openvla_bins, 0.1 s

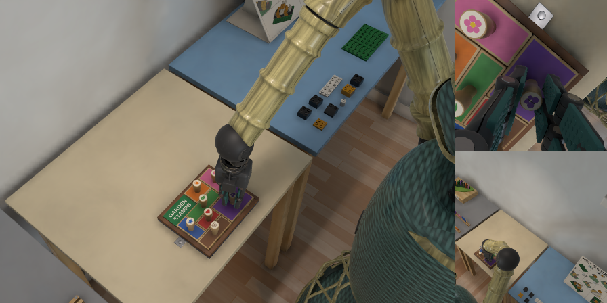R 13 115 1282, -1 58 81, 96 22 -15, 21. Camera 1170, 0 -58 -81

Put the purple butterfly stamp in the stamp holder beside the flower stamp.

128 128 128 128 128 128 75
